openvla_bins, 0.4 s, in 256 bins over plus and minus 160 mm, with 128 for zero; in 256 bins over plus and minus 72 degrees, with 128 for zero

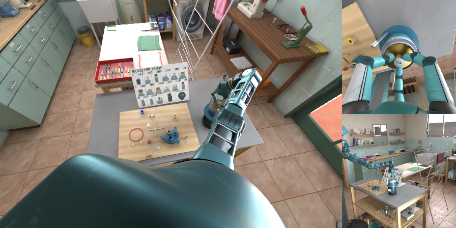R 292 -68 784, 0 55 84, 78 52 -34, 27, tips 0 -21 151, 18 10 151, -21 12 152. Base. Head 34 57. Camera 866, 0 -54 -84

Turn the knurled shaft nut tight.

128 128 128 129 121 117 51 128 126 129 130 129 129 128 128 128 128 128 128 128 128
